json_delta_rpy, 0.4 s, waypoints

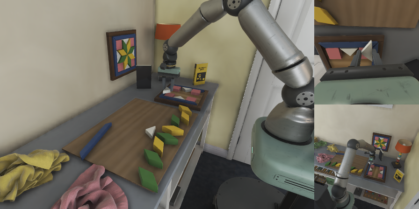R 586 -129 76, 0 1 -100, 99 12 0, 33. Base. Camera 246 720 446, 38 -80 -46, -90 -44 3

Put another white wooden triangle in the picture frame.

{"arm": {"position": {"x": -3.6, "y": -84.0, "z": -9.4}, "rotation": {"roll": 0.0, "pitch": 0.1, "yaw": -3.7}, "grip": 0.25}, "base": {"forward": -0.2, "left": 0.0, "turn_left": 0.0}}
